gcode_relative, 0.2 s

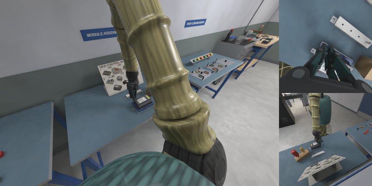R 578 -417 945, 1 1 -100, 10 -99 -1, 8. Base. Head -43 42. Camera 110 -57 1514, 54 -51 -67, -68 -73 0

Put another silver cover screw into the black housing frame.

G91 G1 X0.1 Y-0.2 Z-12.1 A0.0 B0.0 C0.0 S0.0
